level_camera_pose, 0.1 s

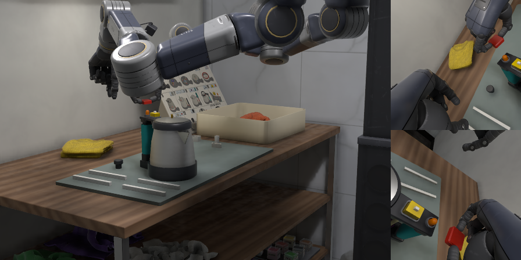R -153 262 1709, -10 98 17, -85 1 -52, 13, tips 17 28 106, 18 66 107, 6 45 63, -10 43 56, -22 42 51. L -226 204 1536, 0 100 -1, 41 -1 -91, 13, tips 15 -27 125, 15 -67 126, 6 -43 74, -10 -41 65, -22 -39 60. Base. Camera 456, 0 20 98, 100 1 0
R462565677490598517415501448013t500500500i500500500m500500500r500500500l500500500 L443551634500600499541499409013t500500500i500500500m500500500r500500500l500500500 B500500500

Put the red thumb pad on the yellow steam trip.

R467564666489598516420500440000t501505498i501494498m500500501l501499501 L443551634500600499541499409014t501500499
